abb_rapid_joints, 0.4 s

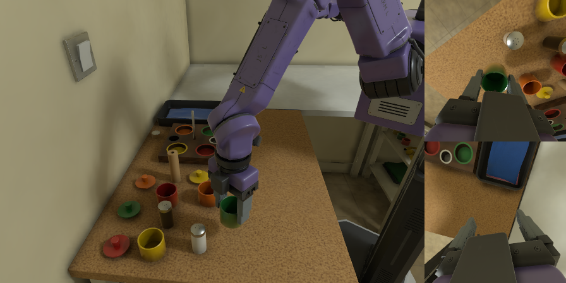R joints 103 19 82 96 -61 -80 43, 494 58 164, 17 26 -95, 84 -55 0, 92. L joints 159 24 -60 116 23 -40 19, 244 589 86, 0 0 -100, 99 -14 0, 55. Torso joints 727. Base. Camera 8 932 532, 54 -64 -55, -78 -63 -3
T_ROB_R: MoveAbsJ [103.3,19.0,82.0,95.9,-61.2,-80.3,42.9], vmax, fine, tool0;
T_ROB_R: g_MoveTo 91.8;
T_ROB_L: MoveAbsJ [158.9,23.8,-60.0,115.6,22.9,-39.8,19.1], vmax, fine, tool0;
T_ROB_L: g_MoveTo 55.1;
Set_torso [726.7];
Set_base [0.0,0.0,0.0];

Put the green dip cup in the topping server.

T_ROB_L: MoveAbsJ [158.3,11.3,-49.6,124.3,26.9,-39.8,28.3], vmax, fine, tool0;
T_ROB_L: g_MoveTo 52.2;
